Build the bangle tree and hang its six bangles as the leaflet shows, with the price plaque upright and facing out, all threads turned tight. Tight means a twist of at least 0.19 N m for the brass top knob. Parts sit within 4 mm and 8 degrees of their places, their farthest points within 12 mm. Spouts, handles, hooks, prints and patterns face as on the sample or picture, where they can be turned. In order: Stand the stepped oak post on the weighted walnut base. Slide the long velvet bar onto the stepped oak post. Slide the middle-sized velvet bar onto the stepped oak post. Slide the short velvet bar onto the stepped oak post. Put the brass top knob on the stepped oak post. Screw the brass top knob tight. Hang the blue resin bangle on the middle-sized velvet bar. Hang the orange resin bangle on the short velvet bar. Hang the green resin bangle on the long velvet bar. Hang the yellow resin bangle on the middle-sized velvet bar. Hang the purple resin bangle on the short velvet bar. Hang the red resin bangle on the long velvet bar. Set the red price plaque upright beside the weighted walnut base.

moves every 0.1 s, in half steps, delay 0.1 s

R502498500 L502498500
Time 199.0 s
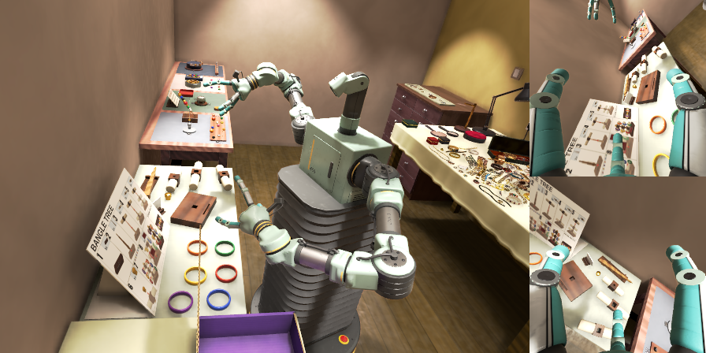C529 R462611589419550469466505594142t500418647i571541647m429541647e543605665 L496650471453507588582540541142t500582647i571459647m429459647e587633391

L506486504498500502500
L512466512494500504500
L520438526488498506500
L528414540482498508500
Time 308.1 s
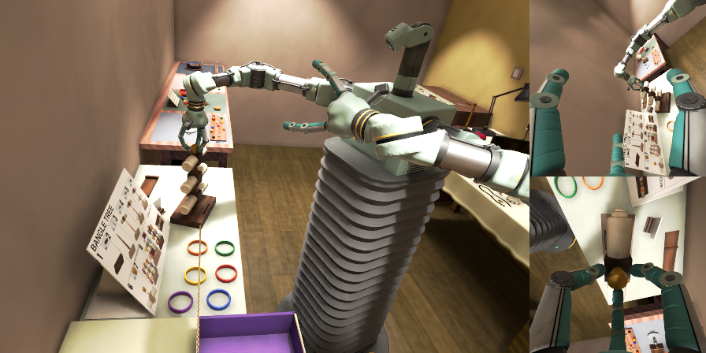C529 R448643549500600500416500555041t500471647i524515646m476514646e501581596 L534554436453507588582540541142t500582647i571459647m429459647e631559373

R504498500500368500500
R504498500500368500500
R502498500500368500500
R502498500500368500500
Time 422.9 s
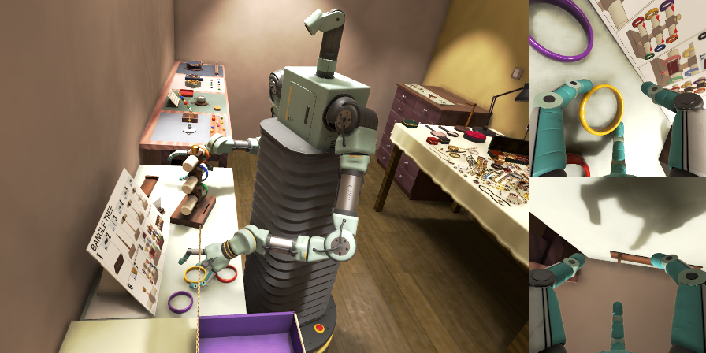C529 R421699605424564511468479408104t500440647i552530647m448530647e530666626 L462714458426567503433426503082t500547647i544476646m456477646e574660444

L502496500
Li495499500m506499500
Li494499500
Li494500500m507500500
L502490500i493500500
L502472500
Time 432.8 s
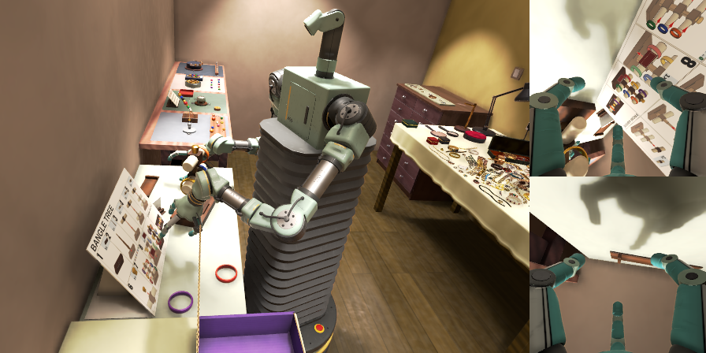C529 R421700605424564511468479408104t500440647i552530647m448530647e530666627 L444689480453588510454485413103t500560647i552470647m448470647e533642440

L537526382432486504500
L541524380432486502500
L547524378432486498500
L551524376434484494500
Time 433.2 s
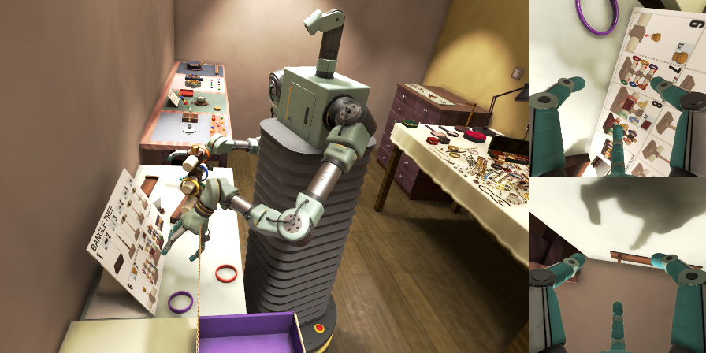C529 R421699605424564511468479408104t500440647i552530647m448530647e530666626 L451694455452581467461447425103t500560647i552470647m448470647e539644437

L549524380440484494500
L543526392448486492500
L532530416466490494500
L520530440482494496500
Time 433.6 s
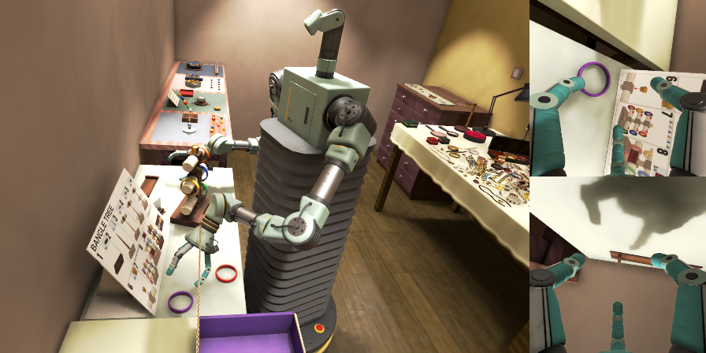C529 R421699605424564511468479408104t500440647i552530647m448530647e530666626 L459699436459569440464427442103t500560647i552470647m448470647e543645436

L510520466
L504510486498500500500
hold
hold
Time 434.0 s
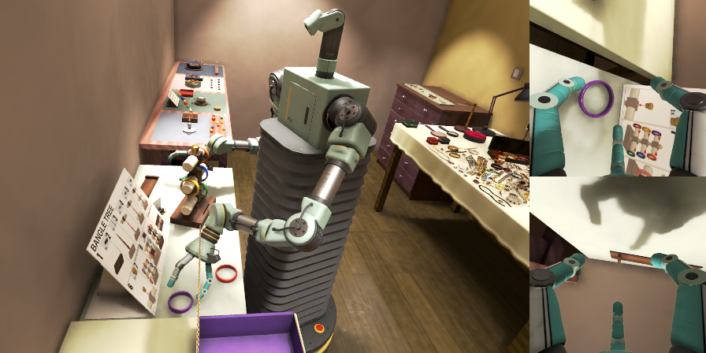C529 R421699605424564511468479408104t500440647i552530647m448530647e530666626 L460702431460567437464426443103t500560647i552470647m448470647e543645436

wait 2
L502496500
L500504496
L496516492
L494528486
L492532486
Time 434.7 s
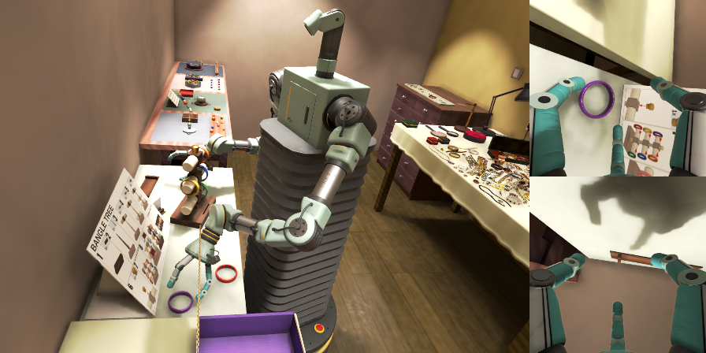C529 R421699605424564511468479408104t500440647i552530647m448530647e530666626 L459704430460567437464426443103t500560647i552470647m448470647e543645436

L494532486
L494528490
L496524492
L496520492
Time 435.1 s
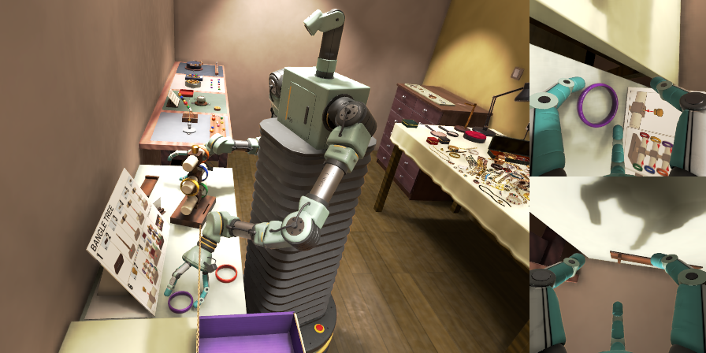C529 R421700605424564511468479408104t500440647i552530647m448530647e530666626 L458710428460567437464426443103t500560647i552470647m448470647e541646438

L498516494t500491500i493504500m507504500
L500512496t500488500i490506500m510506500
L502508500i490506500m510505500
Lt500500499i498501500m503501500
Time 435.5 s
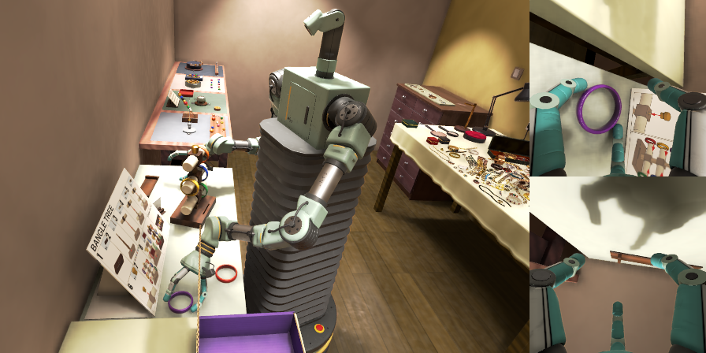C529 R421699605424564511468479408104t500440647i552530647m448530647e530666626 L457712427460567437464426443092t500553647i547473647m453473647e540646438

Lt500498500i494503500m506503500
Lt500494499i488506498m512506498
Lt500492499i487506498m513507498
Lt500488498i483508497m517508497
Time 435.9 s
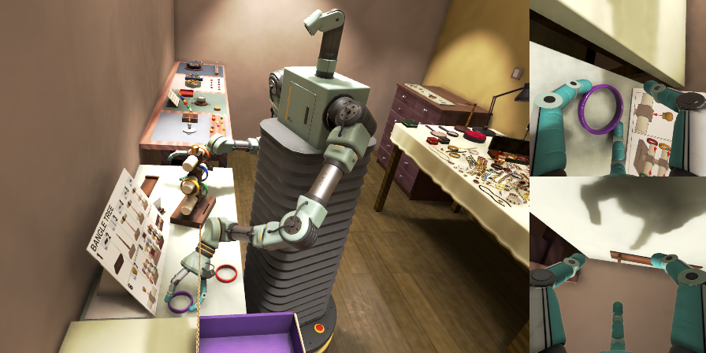C529 R421699605424564511468479408104t500440647i552530647m448530647e530666626 L457713427460567437464426443082t500548647i544476647m457477647e540646439

L502498500t500503500i497498500m502498500
Lt500505501
Li497496501m502496501
Li496497500m504496500
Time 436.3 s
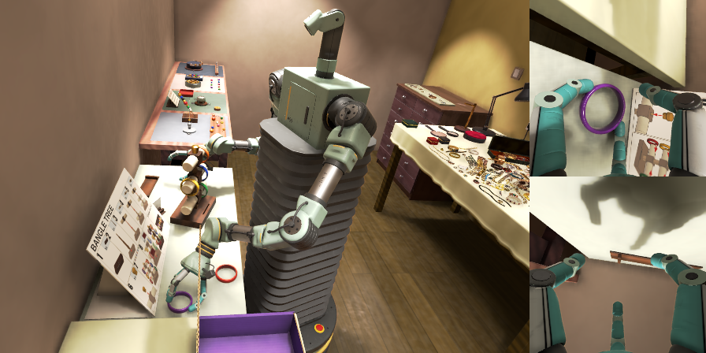C529 R421699605424564511468479408104t500440647i552530647m448530647e530666626 L457713427460567437464426443081t500546646i544477646m456477646e540646439

Lm505497500
L502488500i495499500m506498500
L502472498m506499500
L498452506504500502500i494500500m507500500
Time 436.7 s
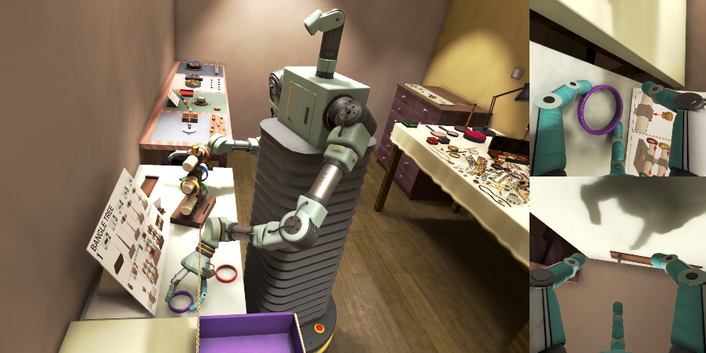C529 R421700605424564511468479408104t500440647i552530647m448530647e530666626 L457713427460567437464426443083t500547647i544474647m456474647e540646439

L492438522514500502500i493501500
L482434550530498502500m507502500
L470438584544498502500i492502499m508502499
L459444610552498502500
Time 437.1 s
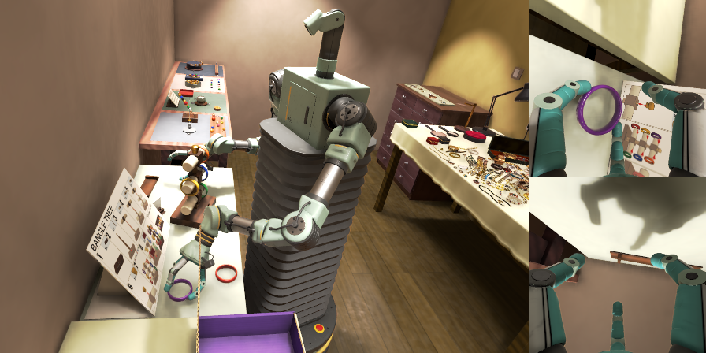C529 R421699605424564511468479408104t500440647i552530647m448530647e530666626 L455703432460573445465432436083t500547647i544474647m457474647e541644436

L455448626558500500500i491503499m509503499e456484518
L455446630560500500500e452482518
L459442628564500498500i491503499m509503499e452480518
L463438626564502496500i490503499m510503499
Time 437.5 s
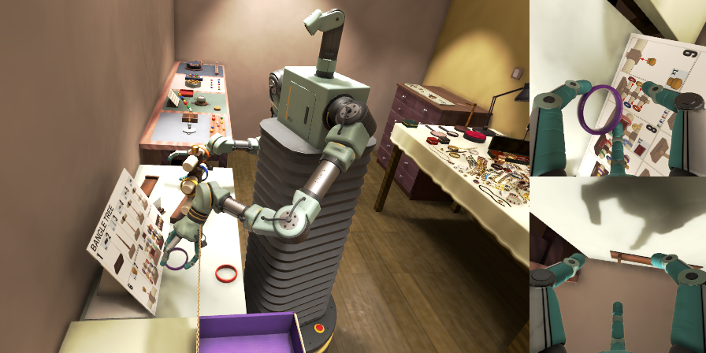C529 R421699605424564511468479408104t500440647i552530647m448530647e530666626 L447695454459587472466457416082t500547647i544475647m457475647e535642438

L467432622566502494500
L473426616566504494500i489503499
L477424612566504492500m511503499
L483420608564506490500
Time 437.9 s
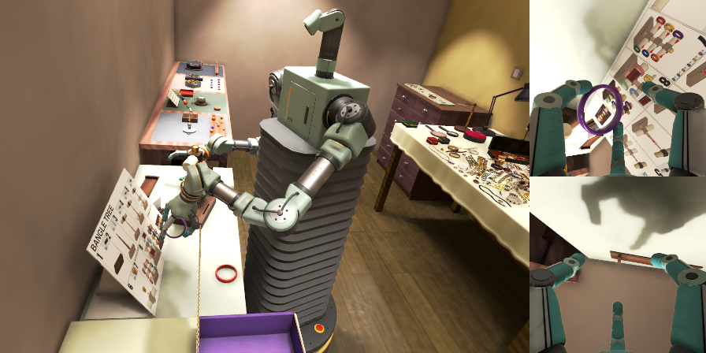C529 R421700605424564511468479408104t500440647i552530647m448530647e530666626 L442684476462592508464493407081t500547647i543476646m457476646e527638441

L487418608564508486500i488503499m512503499
L493416604564508486500
L499416604564510484500
L505424600560510484500i487503499m513502499
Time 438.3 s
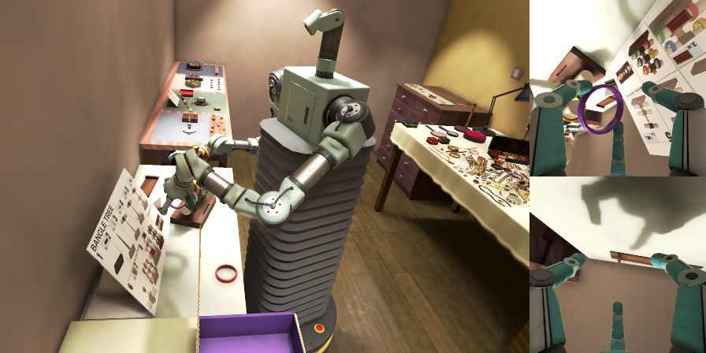C529 R421700605424564511468479408104t500440647i552530647m448530647e530666626 L439670496470585543462531413081t500547647i543476646m457476647e521635444

L509436596552512486500
L512454584540510488500i486502499
L512472566528506492500m514502499
L510484544518504494500e492514528
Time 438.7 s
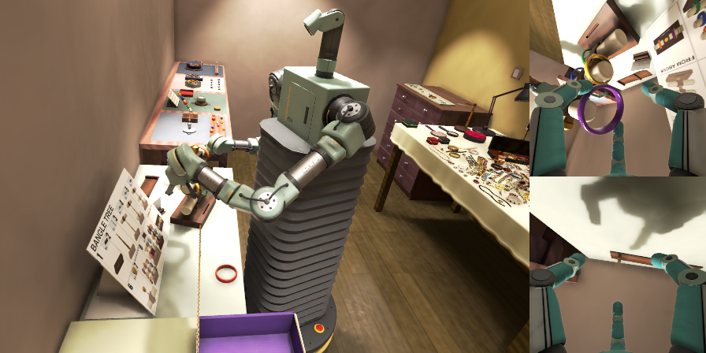C529 R421700605424564511468479408104t500440647i552530647m448530647e530666626 L440660513480571568460558429081t500547647i543477647m457476647e517634448

L508494522i486502499m515502499e498512518
Li485502499
hold
Li484502498m515502498
Lm516502498
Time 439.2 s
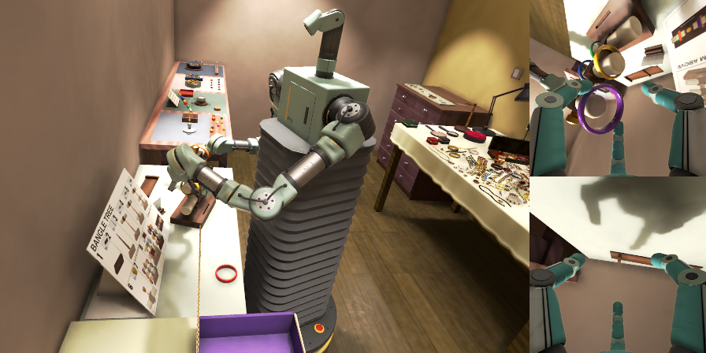C529 R421700605424564511468479408104t500440647i552530647m448530647e530666626 L441659517482567572461562433080t500547647i543476647m457477647e516636452

L504496506
L508498520i484502498
L510498532i483502498m517502498
L512500540
L510500542i483502497
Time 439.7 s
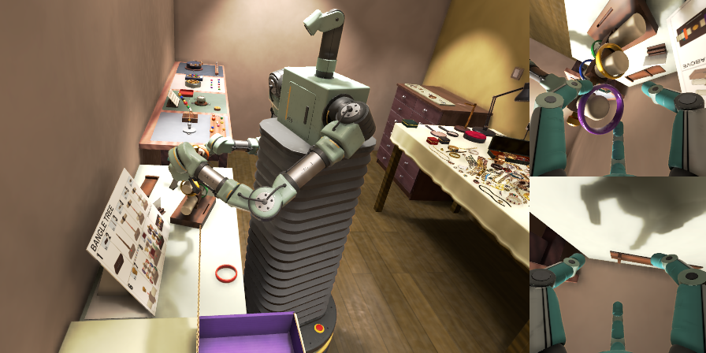C529 R421700605424564511468479408104t500440647i552530647m448530647e530666626 L442659521482567572461562432080t500547647i543476647m457476647e516636453

L510500542i482502497m518502497
L510502536
L508504526i482501497
L508506518m519501497
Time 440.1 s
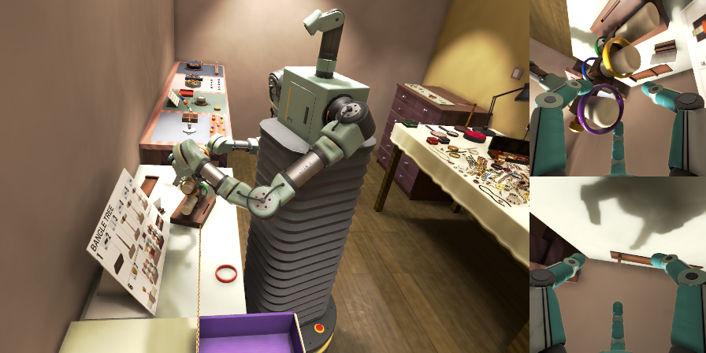C529 R421700605424564511468479408104t500440647i552530647m448530647e530666626 L443659528482567572461562432080t500547647i543476647m457477647e515638456

L506508510
L504508504t500504500i485500498m515499498
Li485500498m515499498
L502502498t500506500i488498498m512498498
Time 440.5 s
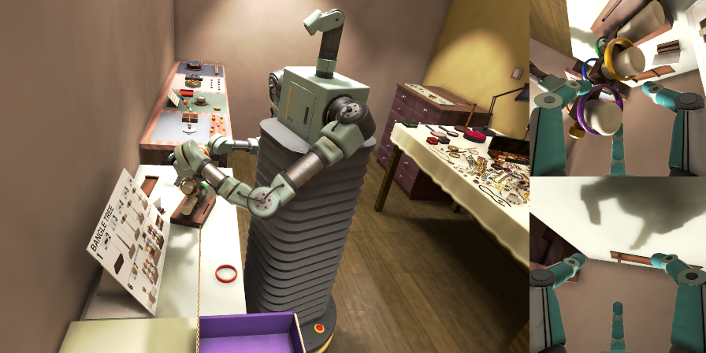C529 R421700605424564511468479408104t500440647i552530647m448530647e530666626 L444661530482567572461562432082t500549647i543475646m457475647e515639458

L500500496i488498499m512498498
Lt500505500i491498499m509498499
L502498496m508498499
L502498496t500504500i494499500m506498500
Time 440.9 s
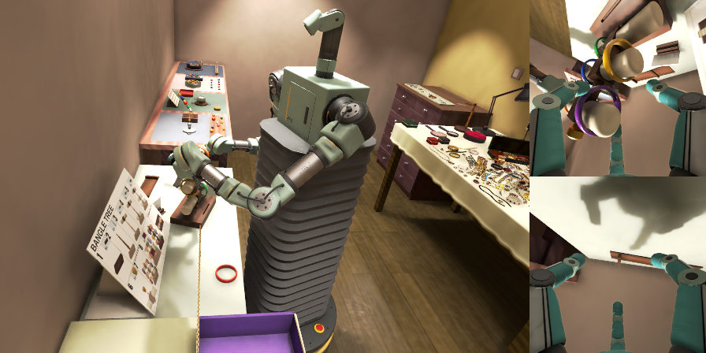C529 R421700605424564511468479408104t500440647i552530647m448530647e530666626 L443662529482567572461562432089t500554647i543472646m457472646e516639458

Lt500503500i495499500m504499500
Li497499500m503499500
Li498499500m503499500
Li499500500m501500500
Li500500501
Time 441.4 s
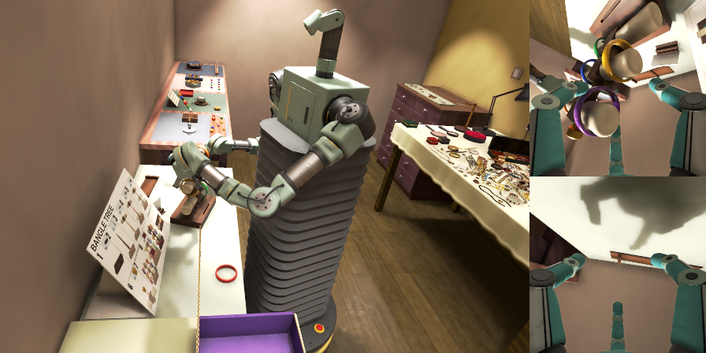C529 R421700605424564511468479408104t500440647i552530647m448530647e530666626 L443662529482567572461562432094t500558647i544470646m456470646e516639458

Li501500500m499500500
Li501500500m498500500
Li502501500m497500500
Li503501500m496501500
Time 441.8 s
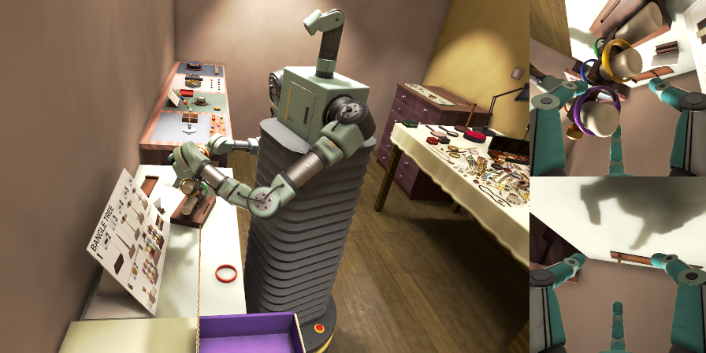C529 R421700605424564511468479408104t500440647i552530647m448530647e530666626 L443662529482567572461562432095t500558647i546470647m455470646e516639458

Li504501500m496501500
hold
Lm498500500
hold
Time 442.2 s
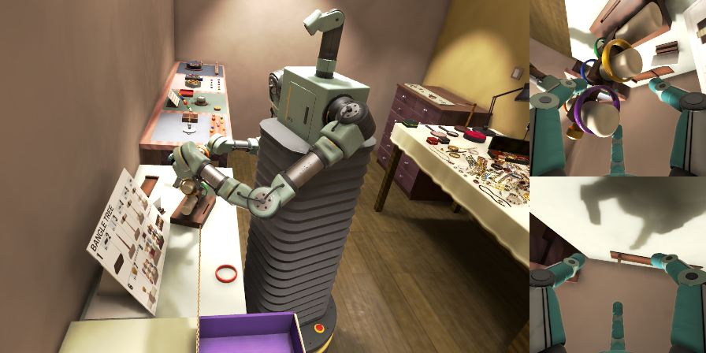C529 R421700605424564511468479408104t500440647i552530647m448530647e530666626 L443662529482567572461562432098t500558647i549471647m451471646e516639458

Lt500502500i503499500m497499500
hold
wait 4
L506488490
L508478478
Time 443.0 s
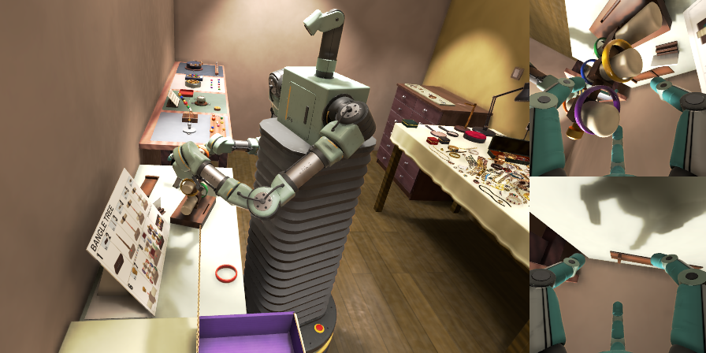C529 R421700605424564511468479408104t500440647i552530647m448530647e530666626 L443662529482567572461562432103t500560647i552470647m448470647e516639458

L510466466498500502500
L512462460
L514458450496502508500
L518464442492504516500
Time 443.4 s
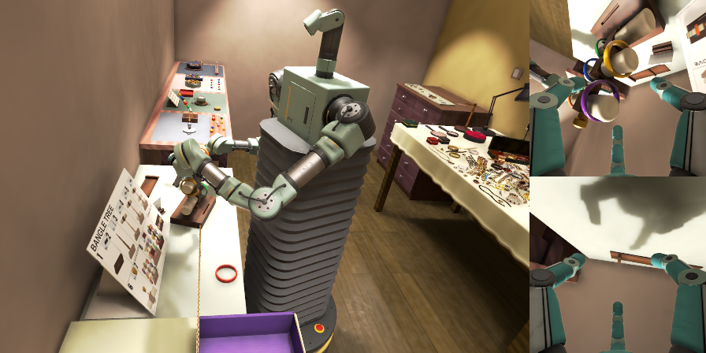C529 R421700605424564511468479408104t500440647i552530647m448530647e530666626 L444657523482568571460561432103t500560647i552470647m448470647e516637453

L524484434482508530500
L530510428474512542500
L536536426468516548500e572540466
L542552426464518550500
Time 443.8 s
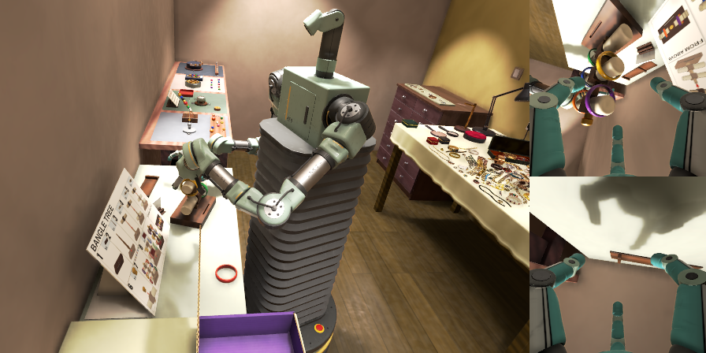C529 R421700605424564511468479408104t500440647i552530647m448530647e530666626 L448655512472571565447545428103t500560647i552470647m448470647e522636445

L546560428462518550500
L552566430458518548500
L558566430456520546500
L564566430454520544500
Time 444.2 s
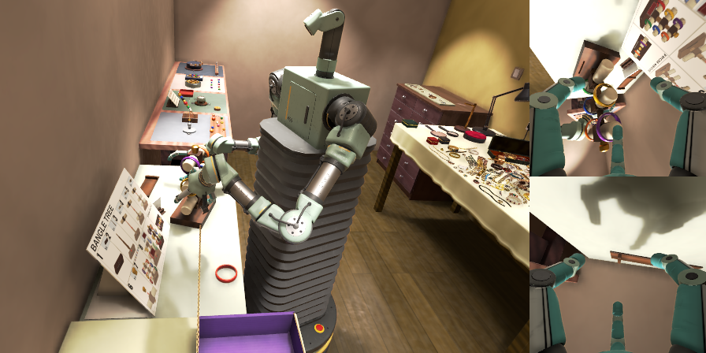C529 R421700605424564511468479408104t500440647i552530647m448530647e530666627 L455666499457574552431510429103t500560647i552470647m448470647e537645440

L568562430452522540500e616538483
L572562430452522538500
L576558432450522536500
L580558432448522534500
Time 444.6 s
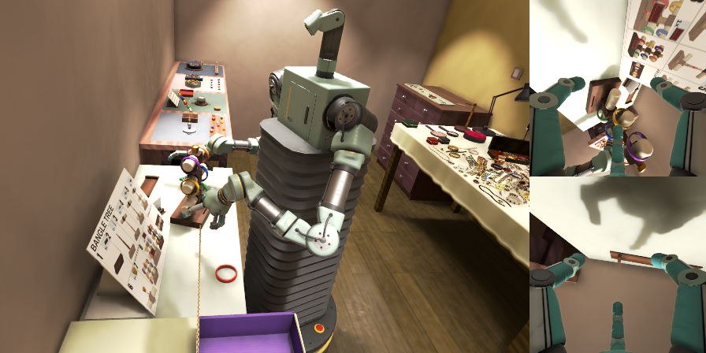C529 R421700605424564511468479408104t500440647i552530647m448530647e530666626 L466678487445575537424473441103t500560647i552470647m448470647e557652437

L582556432446522532500
L584554432446524530500e626492487
L584554432444524528500
L582554436444522526500
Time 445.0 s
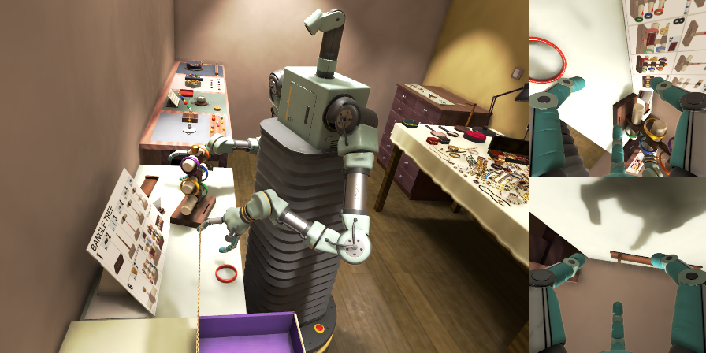C529 R421699605424564511468479408104t500440647i552530647m448530647e530666626 L480688474435573521425443465103t500560647i552470647m448470647e579652434

L572554444446520522500
L558552456452518518500
L534548470462514512500
L516542484472510508500
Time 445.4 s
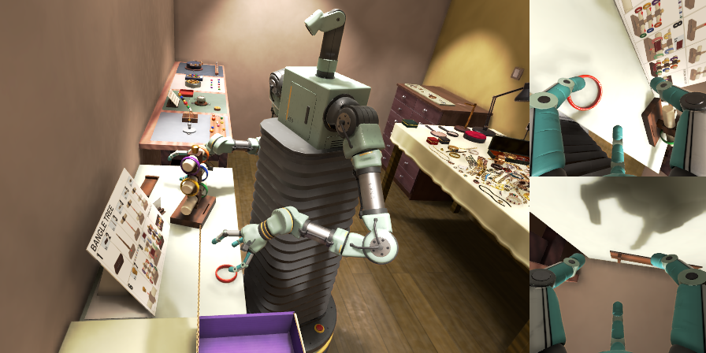C529 R421699605424564511468479408104t500440647i552530647m448530647e529666626 L491697464427568507431428494103t500560647i552470647m448470647e597649433

L504526492
L502512498492502502500
hold
hold
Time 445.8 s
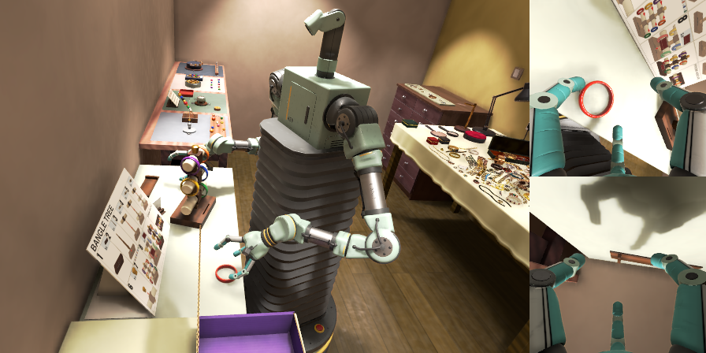C529 R421699605424564511468479408104t500440647i552530647m448530647e529666626 L492702463426567503433426503103t500560647i552470647m448470647e600650435

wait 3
L500498500
L498498502
hold
hold
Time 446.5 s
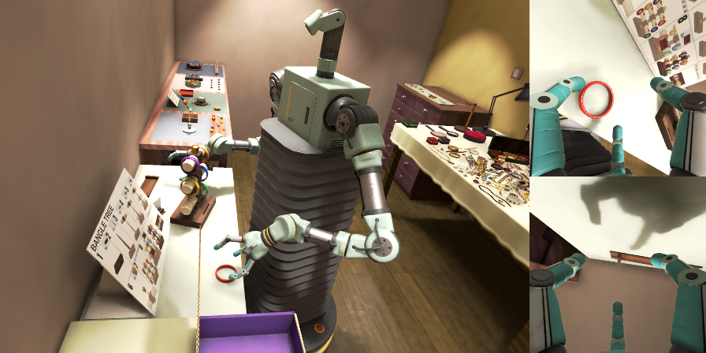C529 R421699605424564511468479408104t500440647i552530647m448530647e529666626 L492702463426567503433426503103t500560647i552470647m448470647e600650435

hold
L496512500
L490526502
L486534502
L486534502
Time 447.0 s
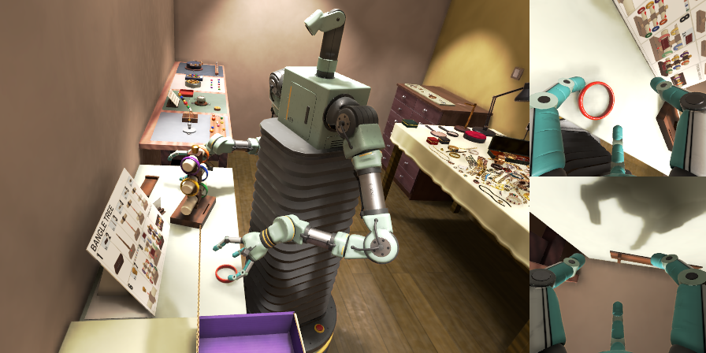C529 R421699605424564511468479408104t500440647i552530647m448530647e529666626 L491704463426567503433426503103t500560647i552470647m448470647e599651436

L488532502
L490528502
L492524502
L494518500t500494500i497502500m504502500e494512514
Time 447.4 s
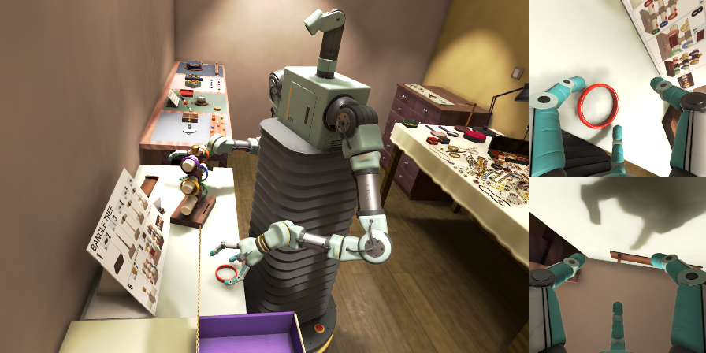C529 R421699605424564511468479408104t500440647i552530647m448530647e529666626 L489710463426567503433426503103t500560647i552470647m448470647e597654438

L496514502t500488500i490506500m511506500e496510512
L500508500
L502504500t500499500i497501500m503502500
L502502500t500497500i494503500m506504500
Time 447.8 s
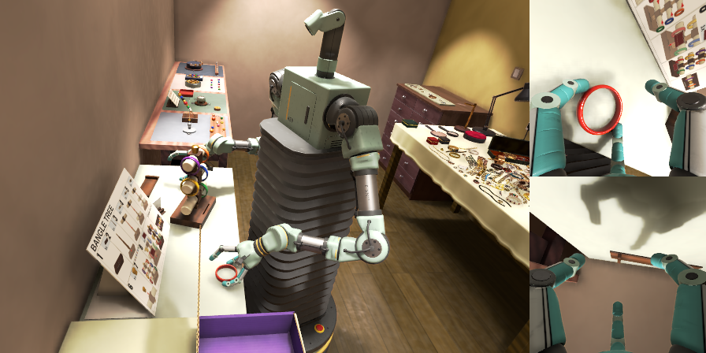C529 R421699605424564511468479408104t500440647i552530647m448530647e529666626 L488713463426567503433426503086t500550647i545474647m456474647e596655440

Lt500493499i488506499m511506499
Lt500491499i487506499m512506499
Lt500488498i483508497m517508497
Lt500503501i497498500m503498500
